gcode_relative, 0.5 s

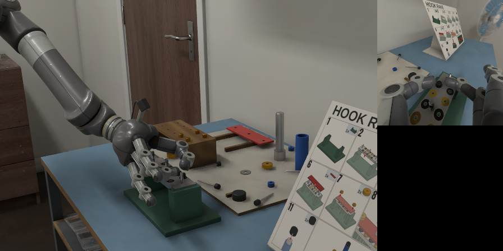R 499 -229 105, 40 -85 -35, -90 -43 1, 18, tips 0 -22 158, 30 106 171, 0 19 160, -30 106 171. Base. Camera -24 -1138 540, 49 82 -31, 85 -53 -5

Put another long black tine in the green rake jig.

G91 G1 X0.0 Y-1.0 Z22.4 A0.5 B-0.4 C-0.5 S19.8
M100 (index) 0.0 8.4 -7.3
M100 (ring) 0.0 9.5 -8.2
